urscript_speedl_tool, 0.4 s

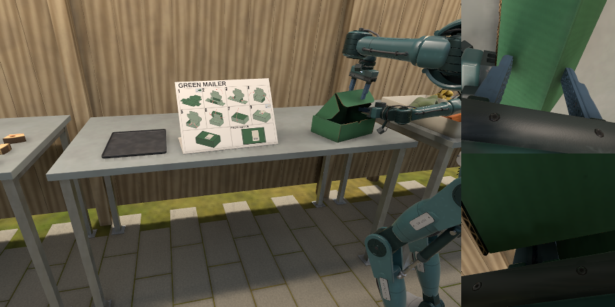R 658 366 1339, -45 11 89, -89 -5 -45, 2. L 591 280 1281, -7 99 11, -51 -13 85, 59. Base. Camera 475, 0 42 91, 100 -1 0

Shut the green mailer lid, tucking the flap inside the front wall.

speedl(in_tool([0.000, -0.001, 0.001, 0.00, 0.00, 0.00]), a=5) # right
rq_move(255) # right
speedl(in_tool([0.000, -0.009, -0.009, 0.04, 0.00, 0.00]), a=5) # left
rq_move(120) # left
set_base([0.000, 0.000, 0.000])
